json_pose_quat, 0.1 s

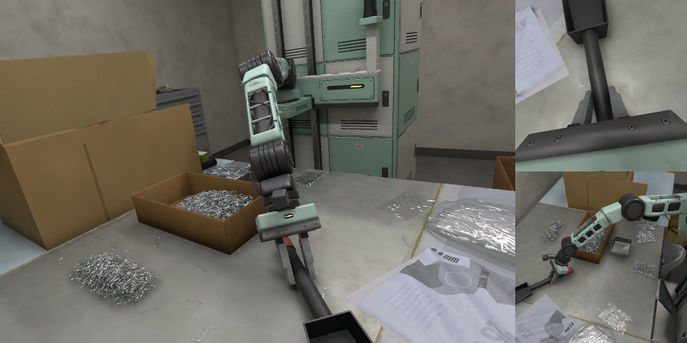R 898 317 18, 38 43 -82, 75 -67 0, 28. Camera 1299 573 394, -74 -59 -33, -59 80 -13
{"arm": {"position": [0.898, 0.317, 0.018], "rotation": [0.123, -0.871, -0.389, -0.274], "gripper": 0.028}}

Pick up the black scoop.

{"arm": {"position": [0.898, 0.316, 0.027], "rotation": [0.124, -0.870, -0.389, -0.275], "gripper": 0.001}}
